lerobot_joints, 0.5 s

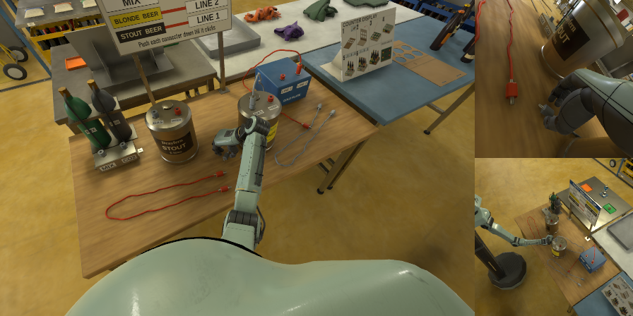R joints 40 27 80 37 -90 -75, 620 -283 35, 12 -8 -99, 78 62 5, 34, tips 19 30 148, 31 83 150, 8 82 150, -13 48 80. Torso joints 577. Base. Head -30 54. Camera 94 -37 798, 51 -29 -81, -50 -87 0
{"j1.pos": 39.8, "j2.pos": 27.2, "j3.pos": 79.6, "j4.pos": 37.0, "j5.pos": -89.6, "j6.pos": -75.1, "grip.pos": 29, "thumb_x.pos": 19.3, "thumb_y.pos": 29.8, "thumb_z.pos": 148.5, "index_x.pos": 30.6, "index_y.pos": 82.9, "index_z.pos": 149.8, "middle_x.pos": 8.3, "middle_y.pos": 82.3, "middle_z.pos": 149.6, "ring_x.pos": -13.4, "ring_y.pos": 48.2, "ring_z.pos": 79.5, "t1.pos": 577.3, "forward.pos": 0.0, "left.pos": 0.0, "turn_left.pos": 0.0, "pan.pos": -30.0, "tilt.pos": 54.1}

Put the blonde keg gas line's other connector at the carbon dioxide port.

{"j1.pos": 39.8, "j2.pos": 26.7, "j3.pos": 77.6, "j4.pos": 37.0, "j5.pos": -87.6, "j6.pos": -76.6, "grip.pos": 18, "thumb_x.pos": 19.8, "thumb_y.pos": 35.8, "thumb_z.pos": 147.5, "index_x.pos": 30.8, "index_y.pos": 78.4, "index_z.pos": 149.5, "middle_x.pos": 8.2, "middle_y.pos": 77.8, "middle_z.pos": 149.2, "ring_x.pos": -13.4, "ring_y.pos": 48.2, "ring_z.pos": 78.6, "t1.pos": 577.3, "forward.pos": 0.0, "left.pos": 0.0, "turn_left.pos": 0.0, "pan.pos": -30.0, "tilt.pos": 54.1}
